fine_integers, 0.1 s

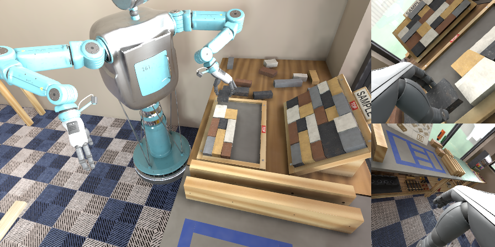R 380 -475 164, 0 -1 -100, 91 -42 0, 96, tips 15 -12 123, 21 106 124, 4 106 125. L 434 206 75, 0 0 -100, -86 -50 0, 49, tips 15 -14 124, 20 -79 125, 4 -79 125. Base. Camera 1005 -527 715, -58 46 -67, 69 72 -10
38004,-47483,16394,26453,16852,-21,9600,1502,-1201,12308,2122,10563,12425,404,10632,12533,43443,20563,7495,27210,-15637,-32,4944,1521,-1424,12440,2047,-7850,12529,392,-7886,12515,0,0,0

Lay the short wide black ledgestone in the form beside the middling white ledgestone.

38018,-47462,16375,26456,16853,-24,9600,1500,-1198,12309,2123,10560,12426,403,10630,12534,43565,20511,5895,27192,-15791,-129,3486,1666,-4427,11740,2011,-5870,12138,444,-6827,12305,1,2,0
